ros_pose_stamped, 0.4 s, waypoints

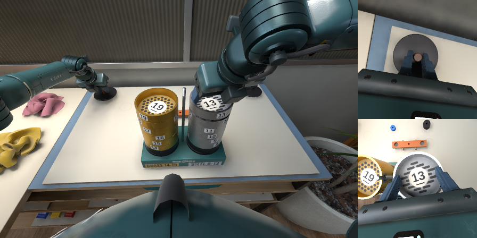R 401 -93 245, 50 10 -86, 20 -98 0, 76. L 720 336 41, 50 -1 -87, 0 -100 2, 21. Base. Head -2 47. Camera 109 -3 480, 68 -2 -73, -3 -100 0
right_pose: {position: {x: 0.4007, y: -0.0928, z: 0.2448}, orientation: {x: -0.960, y: -0.098, z: -0.261, w: 0.024}}
right_gripper: {position: 0.0763}
left_pose: {position: {x: 0.7202, y: 0.3361, z: 0.0412}, orientation: {x: 0.966, y: 0.003, z: 0.259, w: 0.007}}
left_gripper: {position: 0.0207}
base: {forward: 0.0000, left: 0.0000, turn_left: 0.000}
head: {pan: -0.035, tilt: 0.819}

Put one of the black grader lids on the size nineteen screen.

right_pose: {position: {x: 0.4007, y: -0.0928, z: 0.2398}, orientation: {x: -0.960, y: -0.098, z: -0.262, w: 0.025}}
right_gripper: {position: 0.0808}
left_pose: {position: {x: 0.7202, y: 0.3359, z: 0.0414}, orientation: {x: 0.966, y: 0.003, z: 0.260, w: 0.008}}
left_gripper: {position: 0.0095}
base: {forward: -0.0002, left: 0.0000, turn_left: 0.000}
head: {pan: -0.034, tilt: 0.819}
